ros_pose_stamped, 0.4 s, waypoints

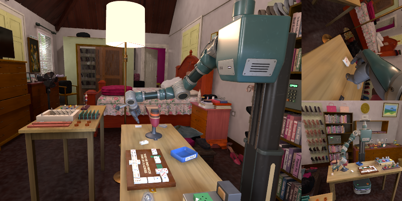R 476 -503 864, -41 -12 -90, 29 -96 0, 21, tips 15 22 124, 15 73 125, 7 43 74, -10 40 66, -21 39 60. Base. Camera 411 699 1217, -2 -99 -17, -100 2 3
pose: {position: {x: 0.4760, y: -0.5032, z: 0.8642}, orientation: {x: 0.965, y: 0.144, z: -0.216, w: 0.031}}
gripper: {position: 0.0212}
thumb: {thumb_x: 0.0145, thumb_y: 0.0217, thumb_z: 0.1243}
index: {index_x: 0.0151, index_y: 0.0727, index_z: 0.1254}
middle: {middle_x: 0.0066, middle_y: 0.0431, middle_z: 0.0742}
ring: {ring_x: -0.0098, ring_y: 0.0402, ring_z: 0.0660}
little: {little_x: -0.0211, little_y: 0.0395, little_z: 0.0596}
base: {forward: 0.0000, left: 0.0000, turn_left: 0.000}

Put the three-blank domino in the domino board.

pose: {position: {x: 0.4757, y: -0.5474, z: 0.8430}, orientation: {x: 0.973, y: 0.080, z: -0.217, w: 0.022}}
gripper: {position: 0.0211}
thumb: {thumb_x: 0.0146, thumb_y: 0.0215, thumb_z: 0.1243}
index: {index_x: 0.0145, index_y: 0.0725, index_z: 0.1253}
middle: {middle_x: 0.0065, middle_y: 0.0432, middle_z: 0.0744}
little: {little_x: -0.0209, little_y: 0.0395, little_z: 0.0596}
